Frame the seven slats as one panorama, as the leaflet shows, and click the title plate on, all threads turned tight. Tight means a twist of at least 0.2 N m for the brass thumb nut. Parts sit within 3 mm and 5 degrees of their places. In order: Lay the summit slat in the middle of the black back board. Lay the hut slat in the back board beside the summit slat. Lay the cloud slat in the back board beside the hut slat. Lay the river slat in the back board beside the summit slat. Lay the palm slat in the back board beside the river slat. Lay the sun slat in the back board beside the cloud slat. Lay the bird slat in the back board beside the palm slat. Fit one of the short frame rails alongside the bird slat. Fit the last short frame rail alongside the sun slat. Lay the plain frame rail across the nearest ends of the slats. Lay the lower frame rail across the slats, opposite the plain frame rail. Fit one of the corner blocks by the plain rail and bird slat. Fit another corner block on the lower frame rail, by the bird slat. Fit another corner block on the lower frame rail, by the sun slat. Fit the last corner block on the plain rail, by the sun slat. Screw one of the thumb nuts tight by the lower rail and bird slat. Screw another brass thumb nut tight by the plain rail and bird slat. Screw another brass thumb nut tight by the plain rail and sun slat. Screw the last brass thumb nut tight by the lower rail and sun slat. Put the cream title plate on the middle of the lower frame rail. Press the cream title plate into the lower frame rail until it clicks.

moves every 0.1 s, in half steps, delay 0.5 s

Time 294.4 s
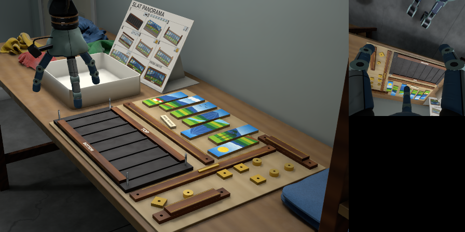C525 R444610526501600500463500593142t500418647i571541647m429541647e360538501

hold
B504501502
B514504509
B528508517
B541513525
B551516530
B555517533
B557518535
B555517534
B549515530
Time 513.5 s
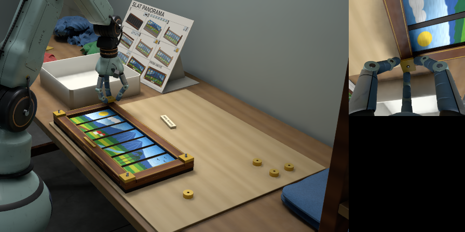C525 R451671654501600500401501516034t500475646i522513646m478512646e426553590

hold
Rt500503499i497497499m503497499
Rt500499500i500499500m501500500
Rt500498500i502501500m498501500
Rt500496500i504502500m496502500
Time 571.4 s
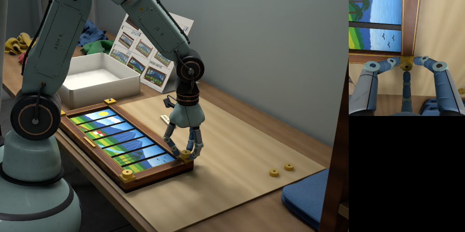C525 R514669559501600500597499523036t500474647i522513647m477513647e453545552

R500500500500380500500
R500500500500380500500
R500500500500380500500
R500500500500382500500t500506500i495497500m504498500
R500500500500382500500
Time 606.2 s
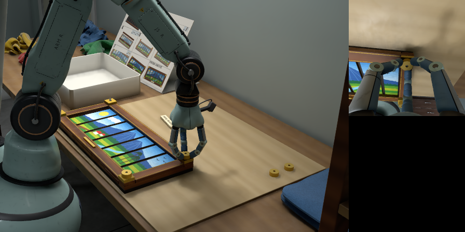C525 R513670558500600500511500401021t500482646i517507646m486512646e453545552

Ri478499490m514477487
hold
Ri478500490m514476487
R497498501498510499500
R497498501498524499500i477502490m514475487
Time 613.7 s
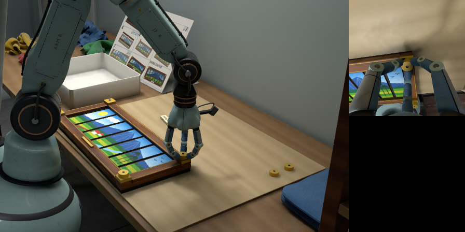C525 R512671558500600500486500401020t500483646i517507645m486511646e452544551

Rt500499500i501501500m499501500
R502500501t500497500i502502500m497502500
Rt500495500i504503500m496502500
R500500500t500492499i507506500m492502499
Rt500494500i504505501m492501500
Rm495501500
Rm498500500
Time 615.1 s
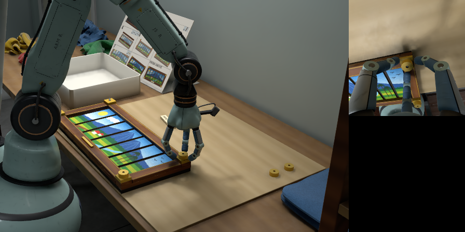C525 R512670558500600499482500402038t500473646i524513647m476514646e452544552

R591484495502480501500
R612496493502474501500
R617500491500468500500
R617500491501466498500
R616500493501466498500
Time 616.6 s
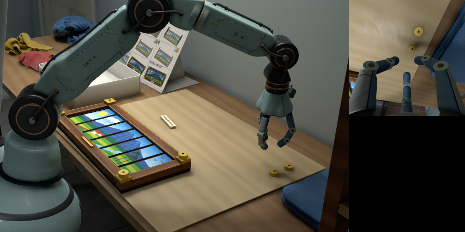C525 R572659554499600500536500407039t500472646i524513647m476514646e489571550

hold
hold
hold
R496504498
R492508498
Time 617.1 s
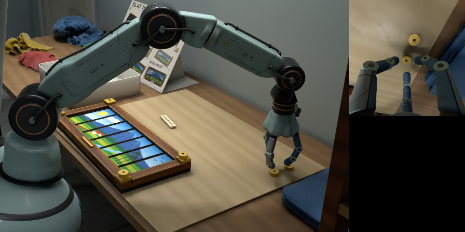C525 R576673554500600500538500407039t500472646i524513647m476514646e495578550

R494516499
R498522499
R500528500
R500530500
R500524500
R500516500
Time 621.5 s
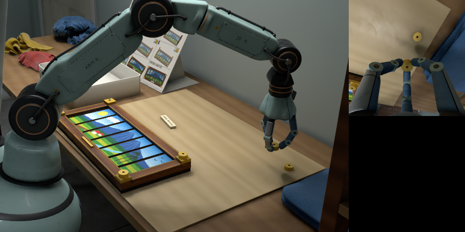C525 R572660556501600500547500412022t500482646i517509646m483510646e489570550

R425500560501402503500
R429500557502402501500
R429500557500400500500
R431500556499400502500
R434500555499402502500
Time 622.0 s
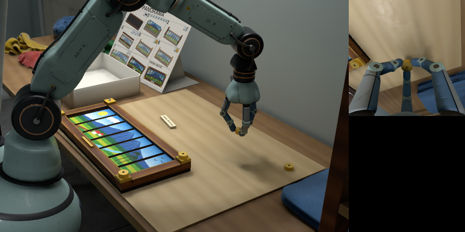C525 R550658574502600500596498473022t500482646i517509646m483510646e473557557

R435500553501400503500
R433500552501400503500
R436500551500402500500
R436500551500402500500
R436500551499400502500
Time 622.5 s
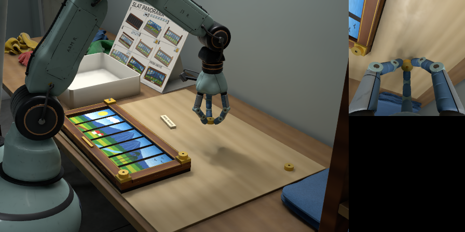C525 R530658590501600500579499561022t500482646i517509646m483510646e461550560

R436500551501402503500
R435500553501400503500
R435500553500400500500
R435500553500402500500
R433500552501402503500
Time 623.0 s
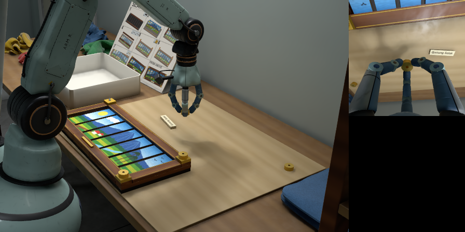C525 R512658604502600500497500600022t500482646i517509646m483510646e452547562

R430500553501402503500
R429500557499400502500
R427500560499400502500t500505498i492497497m508495495
R424500561501402503500
R421500564502402501500
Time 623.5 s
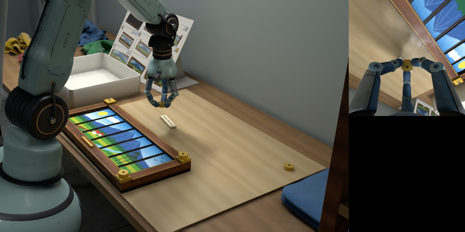C525 R494658619502600500418501557022t500482646i517509646m483510646e447545564

R417500567502402501500
R416500569499410502500
R418500565499420502500
R435500553501438503500
R453500538502458501500
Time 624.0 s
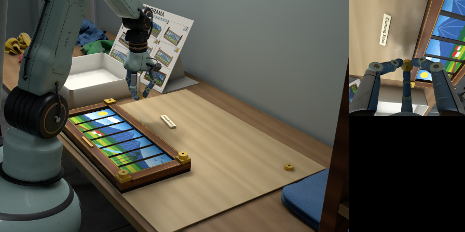C525 R474658635501600500405501468022t500482646i517510646m483509646e444546570

R478500518502480501500
R493500506
hold
hold
hold
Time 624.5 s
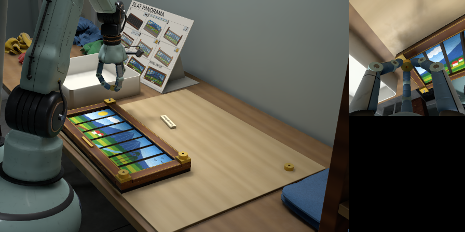C525 R453658652501600500456500410022t500482646i517510646m483509645e440549579

R499516502501500503500
R497534505503500504500
R500538504
R499534502
R500524500
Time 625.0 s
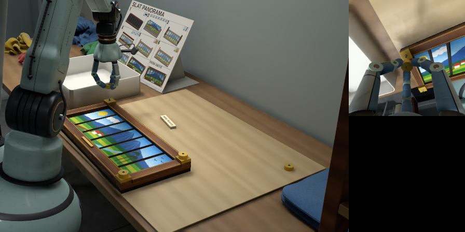C525 R450658654501600500464501407022t500482646i517510646m483509645e439550581

R500514500
hold
Ri493496497m507496497
hold
hold
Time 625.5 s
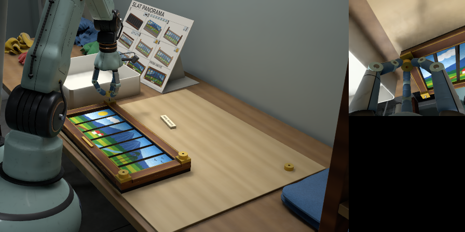C525 R449666655499600501464501407022t500482646i517510646m483509645e440552584

hold
R500502500
R501506498
R501508498
R500508500
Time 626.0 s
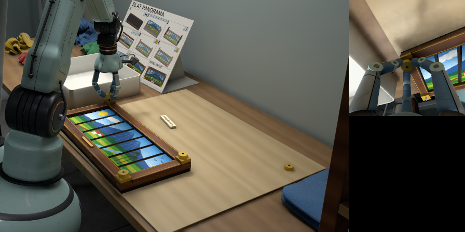C525 R449668655499600502464501407022t500482646i517509646m483510646e440552585

R500506500
R500506500
R500506500
hold
R500500500
hold
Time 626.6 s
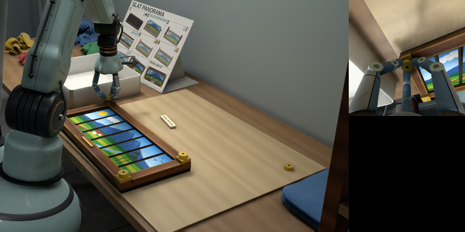C525 R449669655499600501464501407022t500482646i517509646m483510646e440553586

R500500500
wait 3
R500500500500550500500t500508497i489493495m511493495
R500500500497598501500t500509496i488493494m513492494
R500500500497616501500i487493494
R500500500498620499500
R501500498500618500500
R501500498500618500500
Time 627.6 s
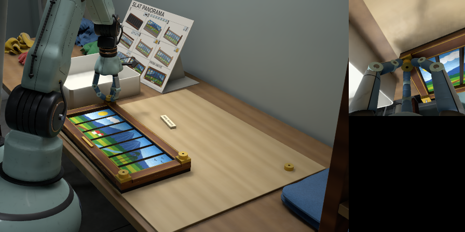C525 R449670655499600502464501407022t500482646i517509646m483510646e440553586

R500500500497618501500
R500500500497618501500
R500500500500618500500
R500500500500618500500
R500500500497618501500
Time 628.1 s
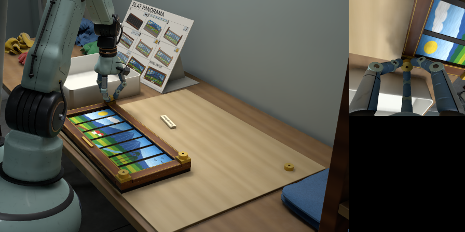C525 R449670655499600501402500482021t500482646i517508646m484510646e440553586

R500500500497616501500i486495493
R498500499500618500500
R498500499500618500500
R500500500500618500500
R500500500497618501500
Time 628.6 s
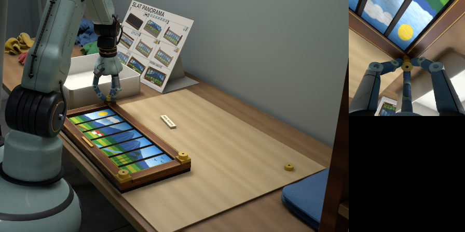C525 R449670655499600501440498580021t500482646i517508646m484510646e440553586

R500498500497618501500m511491493
R499500502500618500500
R499500502500620500500
R500498500500620500500
R500498500500618500500
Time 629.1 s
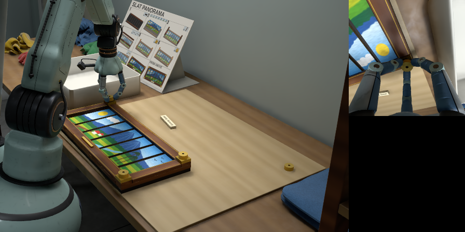C525 R449670655499600501544499590021t500482646i516509646m484509646e440553586

R500498500500618500500
R500498500499618502500
R500498500497618501500i488493494m513493494
R500498500497618501500
R500500500500612500500t500507497i491495495m510494495
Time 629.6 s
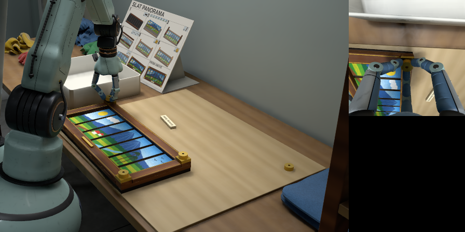C525 R449670655499600501600501500021t500482646i516509646m483509646e440553586

R500498500500576500500t500502499i496499498m503497498
R500498500500526500500t500499500i500501500m499500500
R500500500500462500500t500497500i502502500m497501500
R500500500501408498500t500496500i503503500m496501500
R500500500501384498500
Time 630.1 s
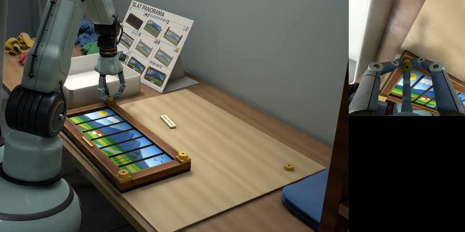C525 R449670655499600501545501411021t500482646i516509646m484509646e441553586

R500500500500380500500t500498500i502501500m498501500
R500500500500380500500t500498500i502501500m499501500
R500500500502380501500t500498500m499501500
R500500500502380501500m499501500
R501500498502380501500m499501500
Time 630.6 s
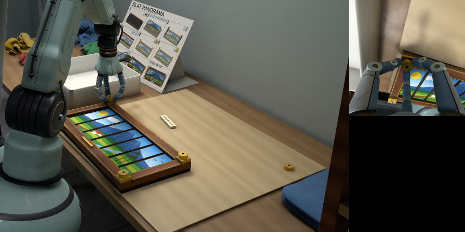C525 R449670655499600501545501411027t500479646i518511646m481510646e440553586

R500500500500380500500
R500500500501380498500i501500500
R500500500503382499500
R500500500502382501500
R500500500500380500500
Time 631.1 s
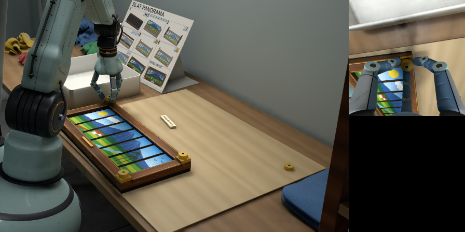C525 R449670655499600501600501501033t500475646i521512646m478512646e440553586

R500500500500380500500
R500500500500382500500
R500500500501380498500
R500500500503380499500
R500500500502380501500
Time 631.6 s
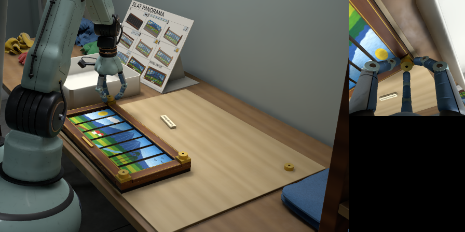C525 R449670655499600502542499591034t500475646i522512646m478512646e440553586

R500500500500380500500
R500500500501380498500
R500500500503380499500
R500500500500380500500
R500500500500380500500
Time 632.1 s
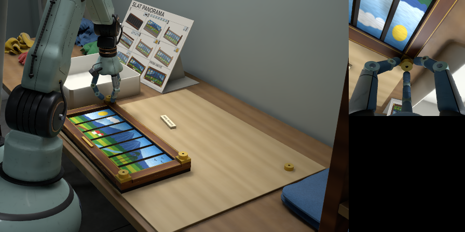C525 R449670655499600501437498578034t500475646i522512646m478512646e440553586

R500500500502380501500t500504500i497498500m504498500
R500500500503380499500
R500500500503390499500
R500500500500430500500t500504500i497498500m504498500
R500500500t500504500i497498500m504498500
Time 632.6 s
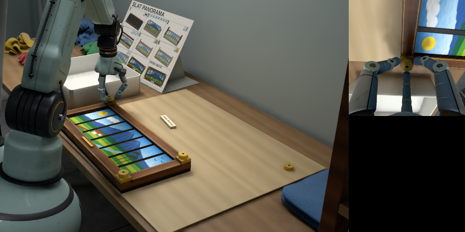C525 R449670655499600501403499477034t500475646i522512646m478512646e440553586

R500500500500496500500i497498500
Rt500498500i496498500m499501500
Rt500503499i497499499m504498498
R500500500500510500500t500507497i492496496m509495495
R500500500500550500500t500509497m511494495
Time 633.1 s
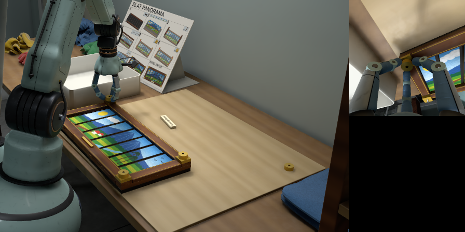C525 R449670655499600501464501407026t500479646i519511646m482510646e440553586

R500498500500594500500i492496496
R500498500498614499500i491496496m509493496
R500498500497618501500t500508496i490495495m510492495
R500498500499618502500t500510496i488494494m512491494
R500498500500618500500t500510495m512491493
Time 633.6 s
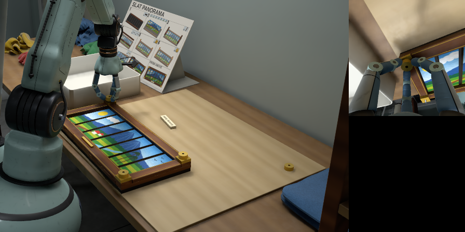C525 R449670655499600501463501407023t500481646i517509646m483510646e441553586

R500498500498620499500
R500498500498620499500
R501498498500618500500
R501498498499618502500
R501498498499620502500
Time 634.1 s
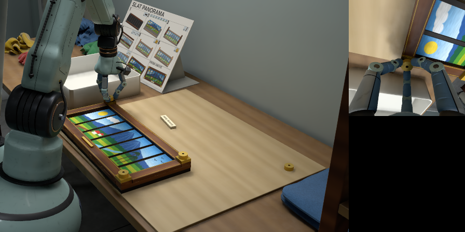C525 R449670655499600501402499480021t500482646i517509646m484510646e441553586

R500498500497618501500
R500498500498618499500
R500498500500618500500
R500498500500618500500
R501498498499620502500
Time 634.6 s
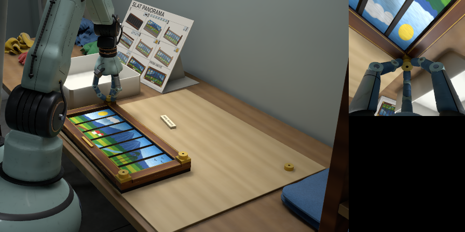C525 R449670655499600501439498579021t500482646i517509646m484510646e440553586

R500498500499620502500i487495494m511490494
R500498500498620499500
R500498500498618499500
R500498500500620500500
R500498500500618500500
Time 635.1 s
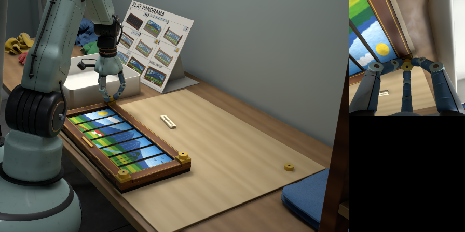C525 R449670655500600501544499590021t500482646i517509646m484510646e440553586

R500498500500618500500
R500498500499618502500
R500498500499620502500
R500498500498620499500
R500498500498612499500t500508497i491495495m509493495
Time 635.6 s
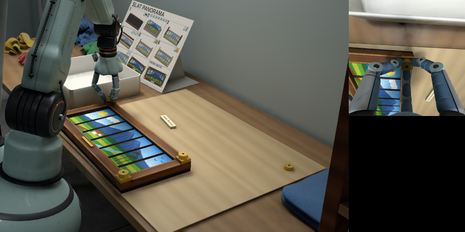C525 R449670655500600501600500500021t500482646i516509646m484509646e440553586

R500498500500576500500t500503499i497498499m503498499
R500498500500528500500t500499500i501501500m499500500
R500498500500462500500t500497500i503502500m497501500
R500498500500408500500t500495500i504503500m496502500
R501498498502386501500
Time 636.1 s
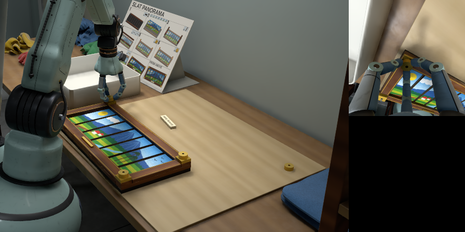C525 R449670655499600501545501411021t500482646i516509646m483509646e440553586

R501500498502380501500m497502500
R500502500503380499500
R499502502503380499500t500499500i501501500m499501500
R500500500500380500500
R501500498500380500500m500501500
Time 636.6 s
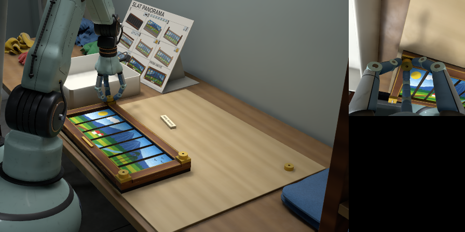C525 R449669655499600501544501410027t500478646i519511646m481510647e440553586

R500500500500380500500
R500500500502382501500
R500500500502380501500
R500500500503380499500
R500500500501380498500
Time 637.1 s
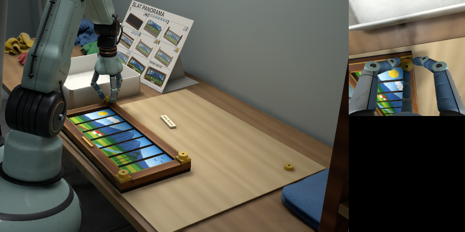C525 R449670655499600501600501501034t500475647i521512646m478512647e440553586

R500500500500382500500
R500500500500382500500
R500500500501382498500
R500500500503380499500
R500500500502380501500
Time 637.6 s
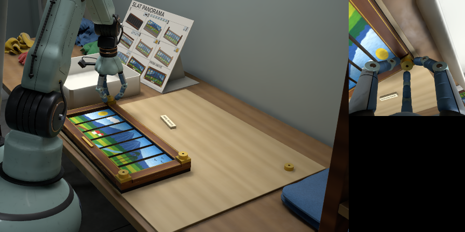C525 R449670655499600502542499591034t500475647i522513646m478513647e440553586

R500500500500380500500
R500500500500380500500
R500500500501380498500
R500500500503380499500
R498500499502380501500
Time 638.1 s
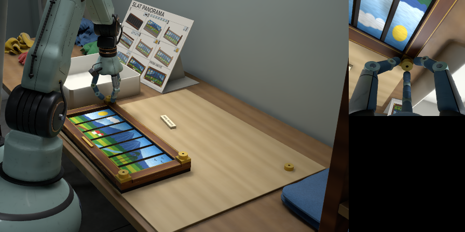C525 R449670655499600502438498578034t500475647i522513646m478513647e440553586

R500500500500380500500t500505500i496498500m505497500
R500500500501380498500
R500500500503388499500t500505500i496498500
R500500500502430501500t500505500i496497500m505497500
R500500500500476500500t500499500i496497500m505497500
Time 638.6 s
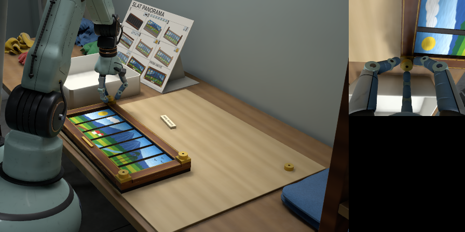C525 R449670655499600501403500478034t500475647i522513646m478513647e440553586

Rt500499500i496497500m501500500
Rt500504499i498498499m504498498
R500500500500508500500t500509497i492496496m509495495
R500500500500550500500t500510496i490495494m512494494
R500500500500594500500
